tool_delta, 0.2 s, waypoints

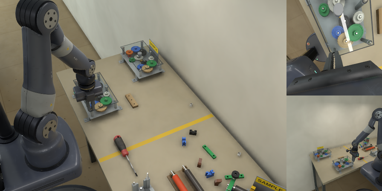R -230 998 955, 0 100 -1, 92 1 39, 8. Base. Camera 1907, 0 70 72, 100 1 0

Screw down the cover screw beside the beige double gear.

R499499499500500555492 B500500500
